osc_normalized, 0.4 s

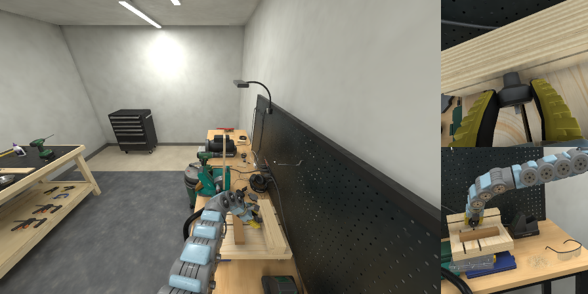R 817 263 1062, 50 -42 -76, -74 -67 -12, 47. Base. Camera 288 61 1812, 66 59 -47, 67 -75 0

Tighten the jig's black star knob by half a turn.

[-0.005, -0.002, -0.006, 0.213, -0.228, 0.002, 0.36, 0.000, 0.000, 0.000]
